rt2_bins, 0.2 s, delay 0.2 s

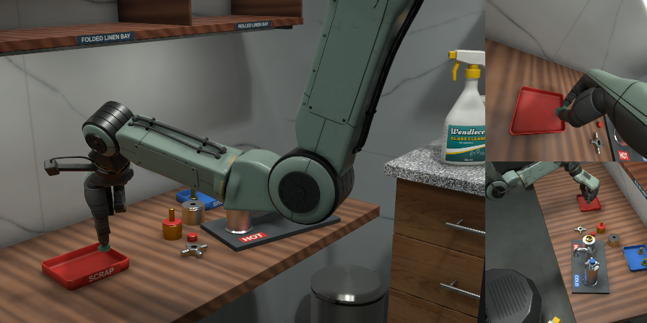R 621 -41 70, 0 -1 -100, 74 -67 0, 0, tips 20 44 148, 21 70 150, 8 54 76, -13 52 67. Camera -122 720 517, 48 -83 -29, -87 -49 -1

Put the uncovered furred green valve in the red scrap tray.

0 128 128 128 128 128 128 254 128 128 128 128 128 128 128 128 128 128 128 128
